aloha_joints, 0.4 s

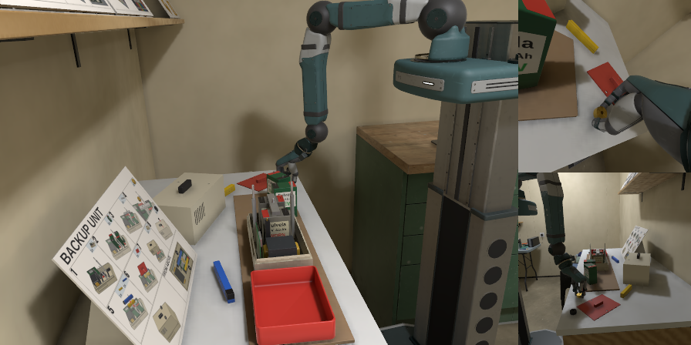R joints 49 81 101 -40 -2, 384 -350 16, -1 -2 -100, 68 -73 0, 12, tips 15 28 124, 15 66 126, 7 45 63. Torso joints 952. Camera 785 1007 587, -20 -92 -35, -97 23 -5
[0.853, 1.421, 1.765, -0.694, -0.036, 0.13, 0.015, 0.028, 0.124, 0.015, 0.066, 0.126, 0.007, 0.045, 0.063, 0.952]

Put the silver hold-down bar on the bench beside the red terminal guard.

[0.853, 1.422, 1.764, -0.694, -0.035, 0.26, 0.015, 0.019, 0.124, 0.015, 0.075, 0.126, 0.007, 0.044, 0.070, 0.952]
